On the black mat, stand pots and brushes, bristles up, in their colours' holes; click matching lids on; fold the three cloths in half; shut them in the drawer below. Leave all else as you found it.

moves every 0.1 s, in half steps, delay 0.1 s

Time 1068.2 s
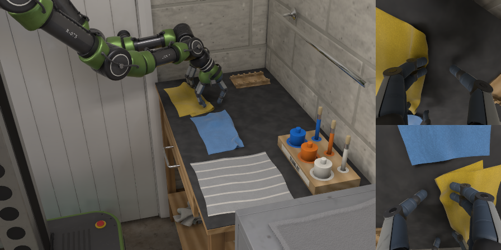C532 R515700624501600500402501481044t500469645i512530646m488530647e436627562 L504700664498600500584501554044t500531646i512470647m488470646e406642635

R500460500 L500460500
R494456498 L496456498
R494466498 L496464498
hold
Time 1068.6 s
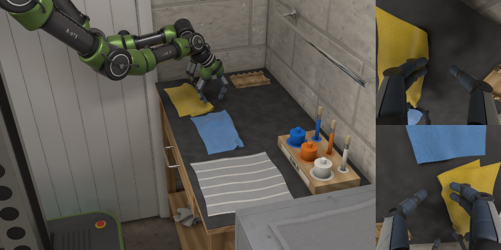C532 R515694624501600500402501481044t500469645i512530646m488530647e435628561 L504694664499600500584501554044t500531645i512470647m488470646e406642635

R499492497
hold
L499498497
hold
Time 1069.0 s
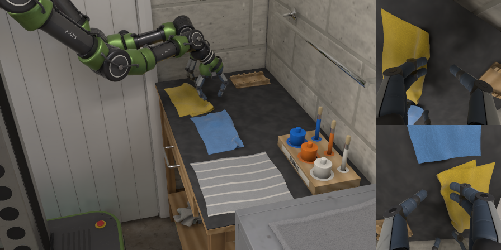C532 R515693624501600500402501481044t500469645i512530646m488530647e435628561 L504693664498600500584501554044t500531645i512470647m488470646e406642635

R498496488 L498496488
R499494471500502500500 L500494474500502500500
R499492452500504500500 L502492455500506500500
R501490435500506500500 L501488440500508500500
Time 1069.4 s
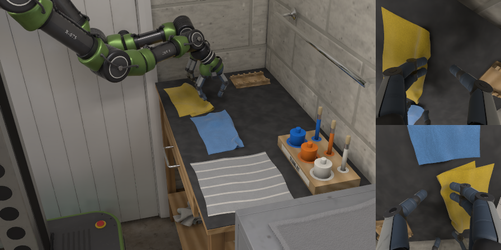C532 R515692622501600500402501482044t500469645i512530646m488530647e434630558 L504693662498600500584501554044t500531645i512470647m488470646e406642634

R501488420499506502500 L501488425500508500500
R503488410499506502500 L503486416500508500500
R502488401499506502500 L504486408498510499500
R503488395500508500500 L504488402498510499500
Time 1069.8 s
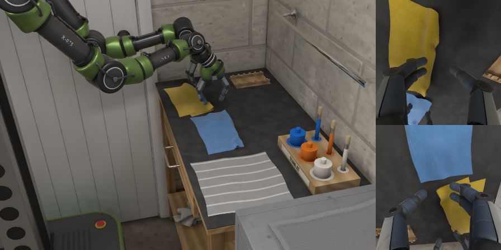C532 R515691611500600500401500485044t500469645i512530646m488530647e431635552 L505691651498600500587501550044t500531645i512470647m488470646e405642631

R502490388500508500500 L505490396498510499500
R501492383499510502500 L504490391500512500500
R502494382499510502500 L505494389500512500500
R504498382499510502500 L505496389499512502500
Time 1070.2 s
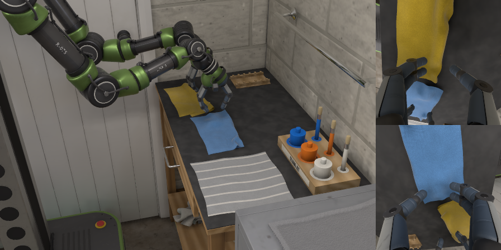C532 R516689592500600500401500489044t500469645i512530646m488530647e427641542 L506689634499600500589501545044t500531645i512470647m488470646e405643626

R504500382499508502500 L505500389497512501500
R503504384497508501500 L504502391498512499500
R502506388497508501500 L503506395498512499500
R501508394498508499500 L502508401500510500500
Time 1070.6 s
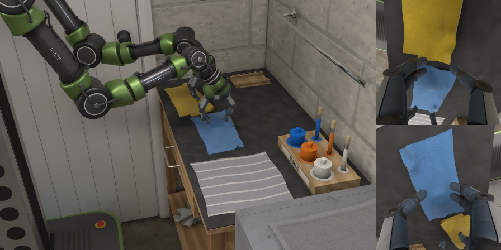C532 R517690569499600500400499496044t500469645i512530646m488530647e422645532 L507689613498600500593502537044t500531645i512470647m488470646e407642618

R502508403500508500500 L503508410500510500500
R502508412500508500500 L504508417500510500500
R502508423 L502508427498508499500
R502508434499504502500 L502506438498506499500
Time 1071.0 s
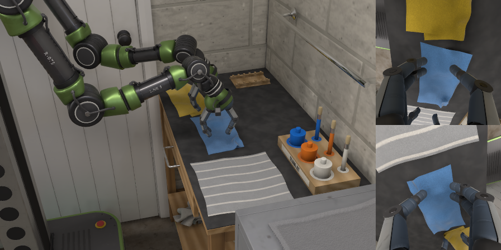C532 R518691555499600500400499500044t500469645i512530646m488530647e419646527 L508691599498600500595502532044t500531645i512470647m488470646e409640614

R499506450497504501500 L499504456498504499500
L499502476
hold
hold
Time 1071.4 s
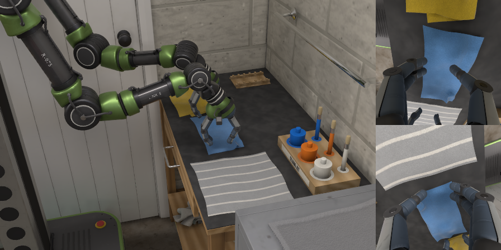C532 R518692545498600499400498502044t500469645i512530646m488530647e418647525 L509692590498600500596502529044t500531645i512470647m488470646e410639611

hold
hold
hold
R499498502 L497498503
R498498504 L498498506
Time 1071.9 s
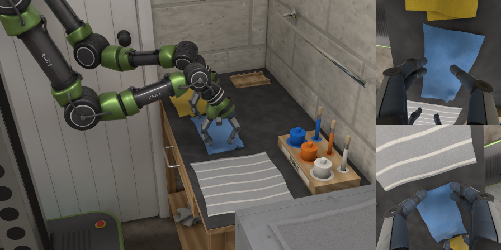C532 R518692545498600499400498502044t500469645i512530646m488530647e418647525 L509692590498600499596502529044t500531645i512470647m488470646e410639611

hold
hold
hold
hold
R497498501 B500497500
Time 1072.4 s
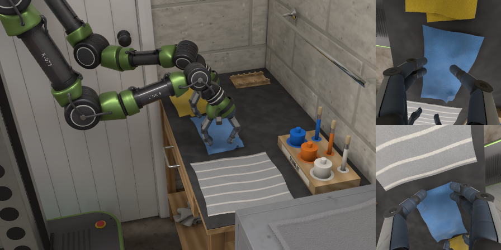C532 R518692545498600499400498502044t500469645i512530646m488530647e418647525 L509692591498600499596502529044t500531645i512470647m488470646e410639611

B500489500
R498498499 B500477500
B500465500
B500455500
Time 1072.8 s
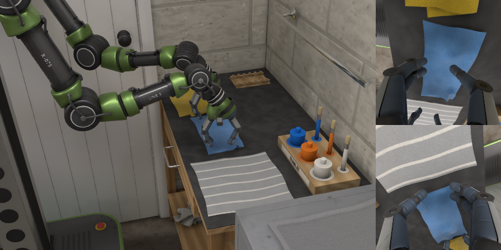C532 R519692542498600498400498502044t500469645i512530646m488530647e419647520 L510692587498600499596502529044t500531645i512470647m488470646e411639607

B500447501
B500442501
B500441500
B500442500
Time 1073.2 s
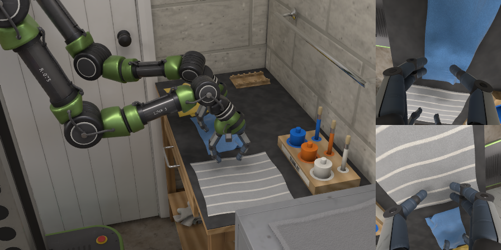C532 R525692516498600499400498502044t500469645i512530646m488530647e426647492 L516692561498600499596502529044t500531645i512470647m488470646e418639579

B500445500
B500451500
B500459500
B500470501
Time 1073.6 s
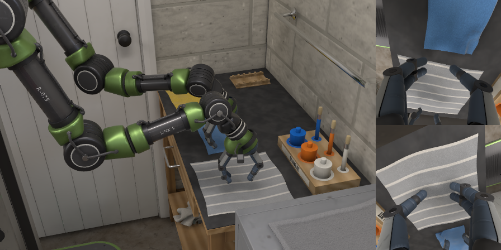C532 R530692493498600499400498502044t500469645i512530646m488530647e431647471 L521692538498600500596502529044t500531645i512470647m488470646e422639558

B500481500
hold
hold
hold
